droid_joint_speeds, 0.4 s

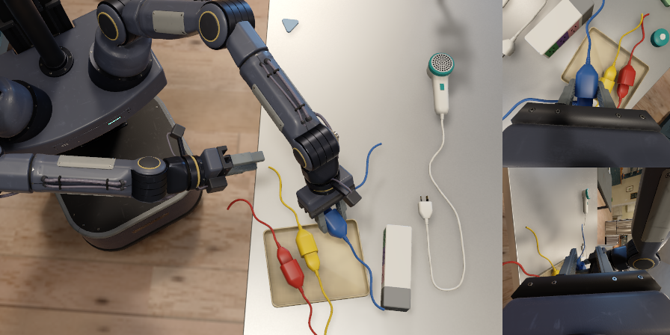R joints -12 62 43 68 1 24 -144, 551 272 205, 17 91 -37, 15 35 93, 35. L joints 17 51 17 44 -31 61 1, 715 366 105, 41 -1 -91, 9 -99 5, 39. Torso joints 470. Camera 997 73 1401, -34 15 -93, 49 87 -4

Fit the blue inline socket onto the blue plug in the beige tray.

[0.00, 0.00, 0.00, 0.00, 0.00, 0.00, 0.00, 0.68, 0.02, 0.30, -0.01, -0.19, -0.04, -0.22, -0.20, 0.99, 0.000]
